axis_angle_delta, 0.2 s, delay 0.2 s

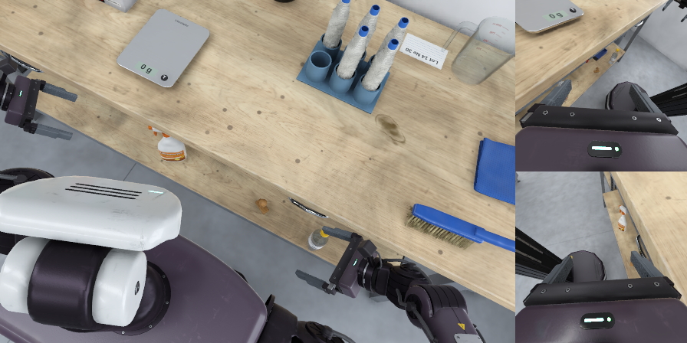R 293 -206 664, 4 79 -61, 99 -11 -7, 110. L 305 458 680, 38 -71 -59, -80 -57 18, 110. Camera 76 -107 1508, 36 11 -93, 46 -89 7

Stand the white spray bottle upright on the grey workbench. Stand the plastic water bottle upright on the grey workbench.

right position: 0.0 0.0 -3.9
left position: 0.0 0.0 -3.8; rotation: 0.30 -0.42 0.86 0.1
